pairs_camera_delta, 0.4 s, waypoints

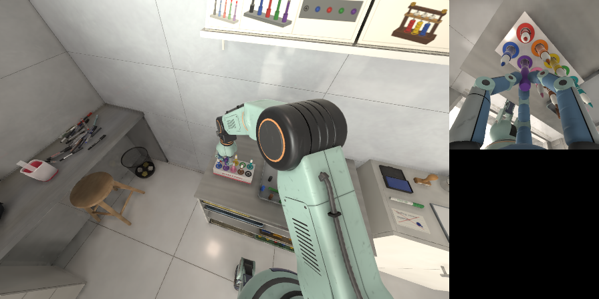R 7 53 770, -2 59 80, 100 7 -2, 11, tips 0 -12 146, 12 8 145, -13 7 145. Base. Camera 787, 0 -61 -79

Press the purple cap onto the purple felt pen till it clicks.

position x=+1 y=-1 z=-1 rotation rx=-0.2 ry=+0.1 rz=+0.0 grip=+5 thumb thumb_x=+0 thumb_y=-4 thumb_z=+0 index index_x=+3 index_y=+2 index_z=+0 middle middle_x=-3 middle_y=+1 middle_z=+0 | base forward=+0 left=+0 turn_left=+0.0
